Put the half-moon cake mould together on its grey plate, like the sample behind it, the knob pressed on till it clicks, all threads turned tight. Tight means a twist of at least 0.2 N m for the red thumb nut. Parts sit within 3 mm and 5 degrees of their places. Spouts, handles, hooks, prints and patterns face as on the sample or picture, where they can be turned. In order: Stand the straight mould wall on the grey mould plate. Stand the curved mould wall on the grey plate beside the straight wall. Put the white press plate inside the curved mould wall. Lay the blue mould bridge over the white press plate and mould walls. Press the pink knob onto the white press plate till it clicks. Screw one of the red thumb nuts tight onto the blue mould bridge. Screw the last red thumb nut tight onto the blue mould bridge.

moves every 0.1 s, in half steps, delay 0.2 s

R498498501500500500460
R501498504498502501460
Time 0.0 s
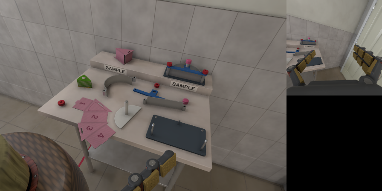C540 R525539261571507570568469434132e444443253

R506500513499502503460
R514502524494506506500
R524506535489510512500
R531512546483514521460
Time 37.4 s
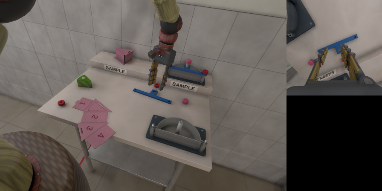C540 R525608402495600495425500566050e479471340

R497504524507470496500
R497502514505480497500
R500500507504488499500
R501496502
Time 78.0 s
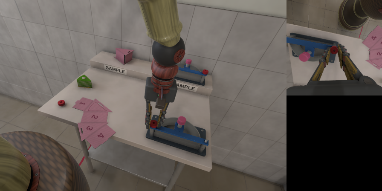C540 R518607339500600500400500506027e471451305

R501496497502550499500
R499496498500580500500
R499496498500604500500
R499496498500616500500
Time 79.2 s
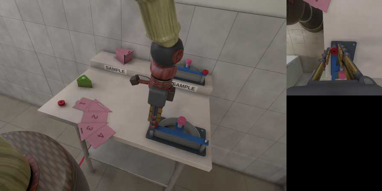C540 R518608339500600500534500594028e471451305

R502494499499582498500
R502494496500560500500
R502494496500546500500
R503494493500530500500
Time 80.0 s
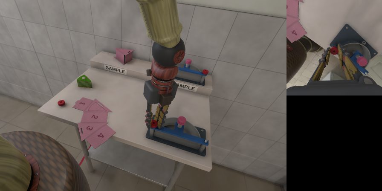C540 R518608339499600500592501539027e471451304

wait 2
R501494497499520498500
R501494497499546498500
R502494499499564498500
R502494499500574500500
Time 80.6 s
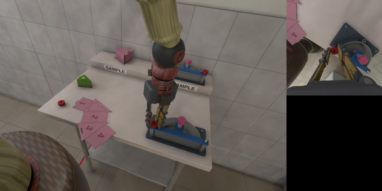C540 R518608339500600500597500525027e471451304

R502494499500578500500
R501494497500580500500
R499494496500578500500
R498494494500578500500
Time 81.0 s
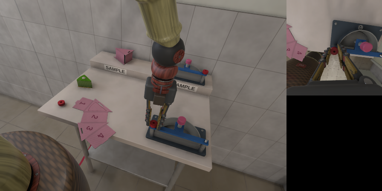C540 R518608339500600500598500481027e471451304

R501494497499562498500
R502494499500544500500
R501494497500524500500
hold
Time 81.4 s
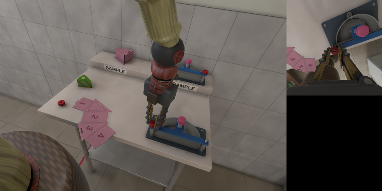C540 R518608339500600500579500438026e471451304

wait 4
R501494497500502500514
hold
hold
hold
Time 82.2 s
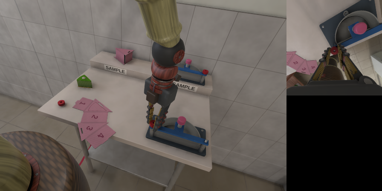C540 R518608339500600500574500433026e471451304

hold
hold
R497498499
hold
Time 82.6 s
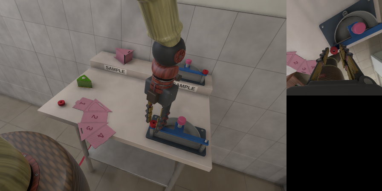C540 R518607339500600500574500433040e471451304

hold
hold
R498486497
R496472498
R491452501500494500500
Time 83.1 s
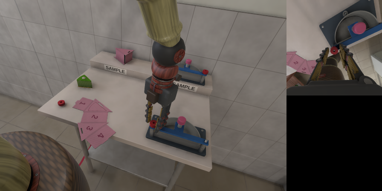C540 R518607339500600500574500433040e470451304

R480446506500488500504
R460462512500474500500
R440490519500462500500
R423506525500452500500
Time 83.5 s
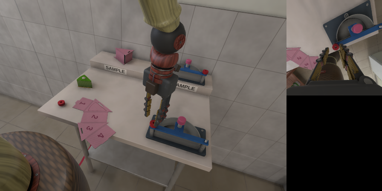C540 R516598340500600500578500437040e465447301

R415510531500444500500
R411510529500440500500
R411508529501440502500
R409508530501440502500
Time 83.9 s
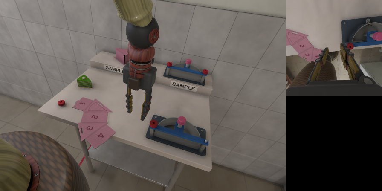C540 R497600346501600499597499475044e455445302

R409508530501440502500
R411508529501440502500
R411508529501442502500
R411510529501442502500
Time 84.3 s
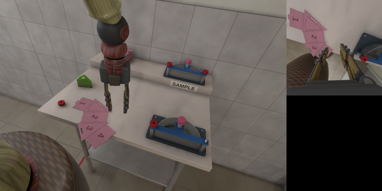C540 R478602353501600500598499518044e448445305

R409510530501440504500
R411510529501440504500
R411508529501440502500
R411508529501440502500
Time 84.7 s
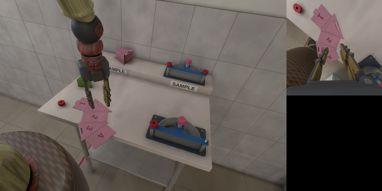C540 R460605360501600500582499557044e441445309

R409508530502440503500
R411510529501440504500
R412508530499442503500
R412508530501442502500
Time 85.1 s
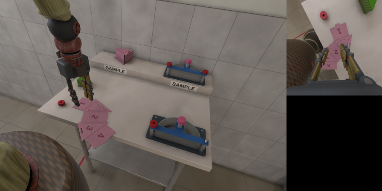C540 R443607365501600500555499584044e435446313

R415508528502444503500
R425506524502450503500
R437506521499456503500
R451504516499466503500
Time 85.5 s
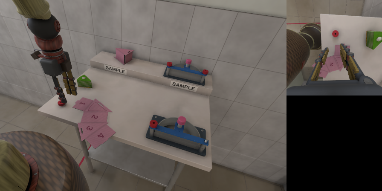C540 R425609372501600500516500599044e427449318

R463502513501474502500
R476500507501484502500
R485498503501490502500
R493496500
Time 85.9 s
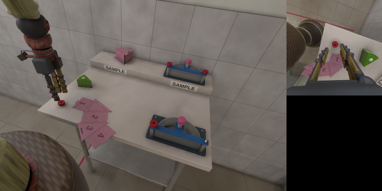C540 R416611375501600500493500600044e422451322

hold
hold
hold
R501498497
hold
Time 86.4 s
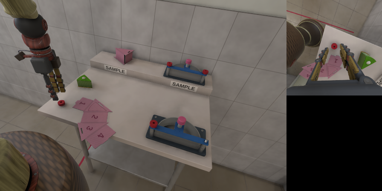C540 R414611376500600500490500600044e421451322

R502498496
hold
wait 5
R501506497
R502516499
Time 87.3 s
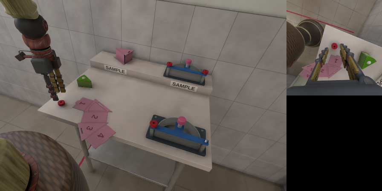C540 R414611376500600500490500600044e421451322

R503530498500502500500
R503538498
R501538497
R499530498501502502460
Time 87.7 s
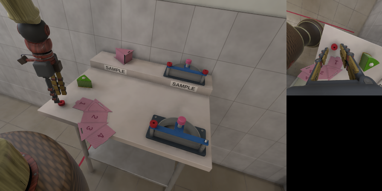C540 R415617376500600500491500600044e421455328

R501522497501502502460
R502514496500500500460
hold
R501500497500500500460
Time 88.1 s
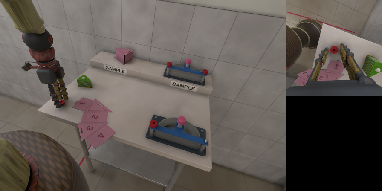C540 R415622376500600500492500600043e421458331

hold
hold
hold
hold
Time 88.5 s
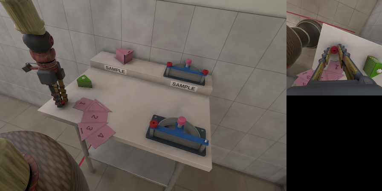C540 R415623376500600499492501600028e420458332

R501484497
R503470498502498499500
R513458494502492499500
R529456485500484500500
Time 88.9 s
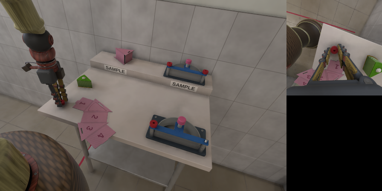C540 R415620376500600500491500600027e421457330

R550464481500472500500
R568476476500460500500
R584482470500450500500
R593480466499444498500
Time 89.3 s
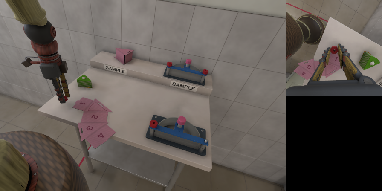C540 R422614373499600500477499597027e424452324

R598478463499440498500
R598478463501440497500
R599478464501440497500
R601478463499438496500
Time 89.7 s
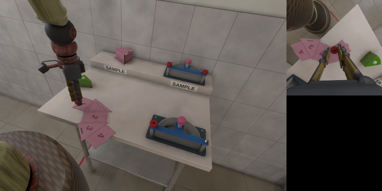C540 R441610366498600500440499580027e434449318

R601478463499438496500
R601478463499440496500
R601478463498440497500
R601478463499438498500
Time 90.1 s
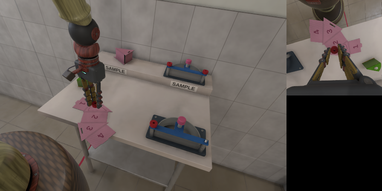C540 R465606358499600501409499542027e444446309

R601478463499438498500
R601478463499440496500
R602478465499440496500
R599478464499440498500
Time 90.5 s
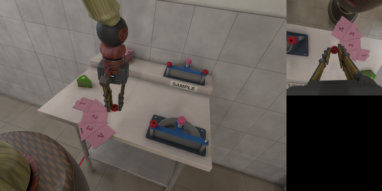C540 R483602352498600500400498505027e450446305

R601480463499440498500
R601480463498440497500
R602478465499438496500
R600478466499438498500
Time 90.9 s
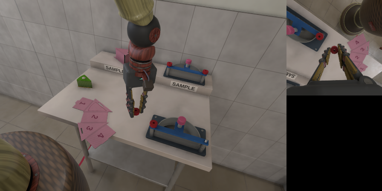C540 R506598344499600500410499457027e459446301

R599478464499440498500
R599478464499440498500
R600478466501438497500
R600478466499438498500
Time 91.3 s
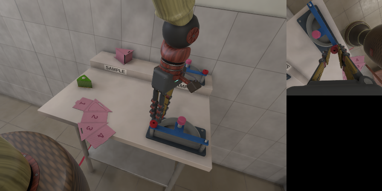C540 R527594337499600500436499423027e467448298

R599480464498440497500
R597480466499442496500
R588488470501446497500
R576498473499452498500
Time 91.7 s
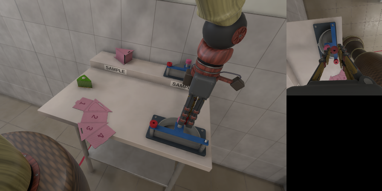C540 R545590330499600500470499405027e475450297

R560512479499460498500
R546524483499468498500
R531536489499480498500
R517544493501488497500
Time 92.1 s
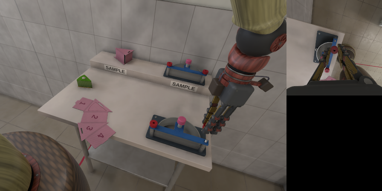C540 R561592325499600500502500400027e485454296

R503540498
R498528501
R498510501
R497500499
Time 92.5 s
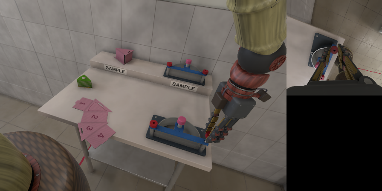C540 R564601324500600499510500401027e491460297

hold
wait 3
R496496501
R494496502
hold
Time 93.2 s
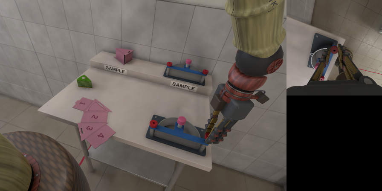C540 R565602324500600500510500401027e492460297

hold
hold
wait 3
R497500499
R496506501
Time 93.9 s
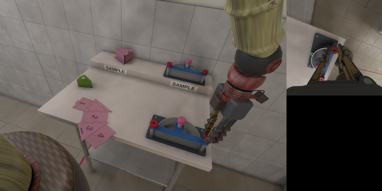C540 R564602324500600500510500401027e492460297

R496508501
R497508499
R497506499
R497506499
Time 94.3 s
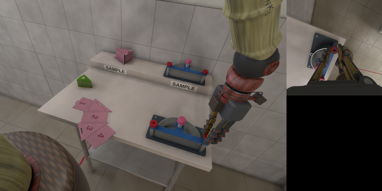C540 R564604324500600500510499401027e493461298

R497506499
R497506499
R497502499
R497498499501500502500
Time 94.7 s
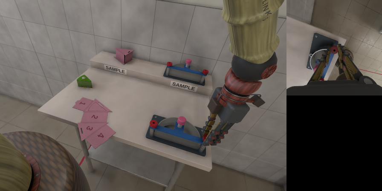C540 R564606324500600499510499401027e493462298

hold
hold
R497498499500520500500
R497498499502544499500
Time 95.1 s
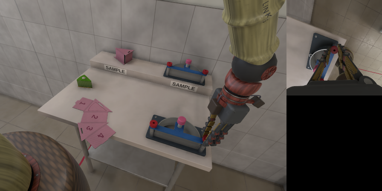C540 R564606324500600500510500401027e494463298

R497498499502574499500
R497496499500598500500
R498496501501612502500
R498496501502614499500
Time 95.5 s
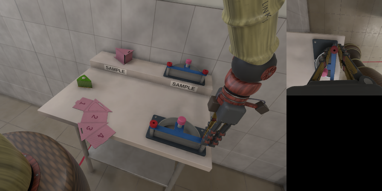C540 R564606324500600500462500407027e494463298

R497496499502614499500
R498496501500614500500
R497496499500616500500
R497496499502612499500
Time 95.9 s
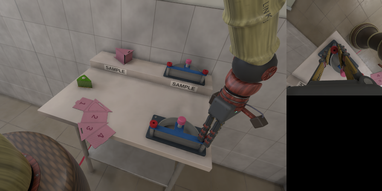C540 R564606324500600500406500465027e494463298

R497496499502588499500
R498496501502560499510
R497496502502532499507
hold
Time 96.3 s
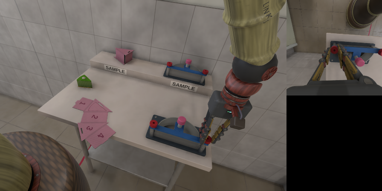C540 R564606324500600500403500524027e494463298

hold
R497496499
hold
R497496495
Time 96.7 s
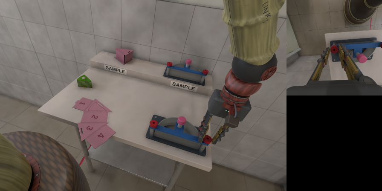C540 R564606325500600500406500533034e494463298

R488496489
R481496479
R490496471
R504498473
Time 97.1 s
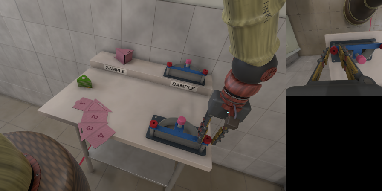C540 R563606323500600501406500533034e493462297

R514498503
R516498535
R521496553
R518498551
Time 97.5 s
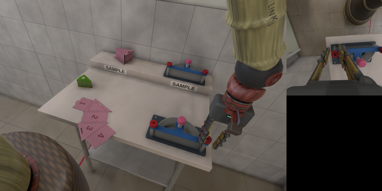C540 R564606321500600501406499533034e494462296

R499496527
R482496498
R470496467
R474494450
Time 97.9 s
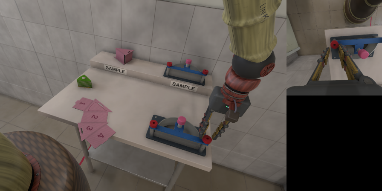C540 R566606329500600500406500533034e495464300

R485494450
R502496467
R514498503498500501500
R517500537
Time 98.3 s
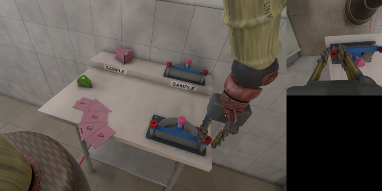C540 R563606319501600501406500533034e493461295

R521498553
R518498551
R501496526
R479496497
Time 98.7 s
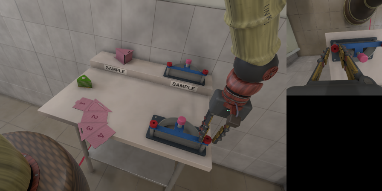C540 R566607328499600500406499533034e496465300

R470494467
R474496450
R486496451
R499498467
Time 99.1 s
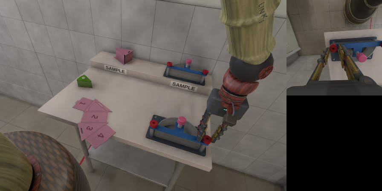C540 R563606323501600500406500533034e493462297

R514498503
R516500535
R520498554
R518496551
